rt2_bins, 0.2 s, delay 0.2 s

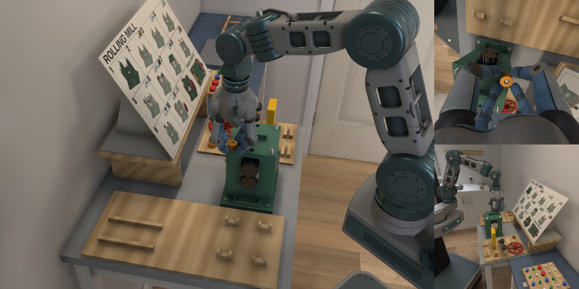R 432 277 171, 2 1 -100, 99 11 2, 32, tips 0 -27 158, 24 0 157, 0 24 157, -23 0 157. Base. Camera -188 835 849, 60 -49 -63, -63 -77 0

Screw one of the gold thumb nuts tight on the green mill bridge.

0 129 128 127 127 127 217 212 128 129 127 127 128 128 128 127 128 126 128 128 128 128 128
